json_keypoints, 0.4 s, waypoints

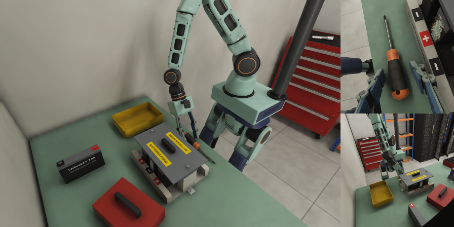R 334 21 35, -3 47 -88, 100 5 -1, 55. Base. Camera 747 485 636, -44 -66 -61, -83 55 0
{"arm": {"points": [337.3, -35.2, 140.8, 296.2, 19.2, 35.1, 371.3, 22.9, 34.6]}, "base": [0.0, 0.0, 0.000]}

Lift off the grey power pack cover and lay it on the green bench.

{"arm": {"points": [336.8, -20.6, 232.1, 291.7, 6.4, 110.5, 395.1, 43.9, 132.2]}, "base": [-0.1, 0.0, 0.000]}
